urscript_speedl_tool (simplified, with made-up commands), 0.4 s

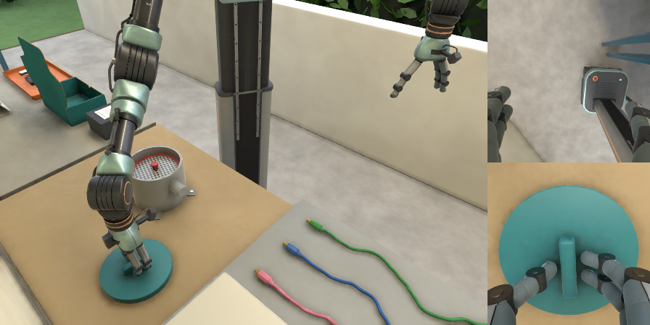R -271 715 496, 0 100 0, 73 0 -68, 27, tips 0 -22 146, 12 22 146, -12 22 147. L 482 444 866, 0 100 0, -96 0 -28, 126, tips 0 75 145, 12 -74 147, -12 -74 147. Base. Camera 752, 0 63 78, 100 1 0

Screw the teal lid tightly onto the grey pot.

right: speedl(in_tool([0.000, 0.000, 0.000, 0.00, 0.00, 0.00]), a=5)
right: rq_move(225)
right: set_thumb([0.000, 0.019, 0.000])
right: set_index([0.000, -0.015, 0.000])
right: set_middle([0.000, -0.018, 0.000])
left: speedl(in_tool([0.000, 0.000, 0.000, 0.00, 0.00, 0.00]), a=5)
left: rq_move(0)
left: set_thumb([0.000, 0.000, 0.000])
left: set_index([0.000, 0.000, 0.000])
left: set_middle([0.000, 0.000, 0.000])
set_base([0.000, 0.000, 0.000])
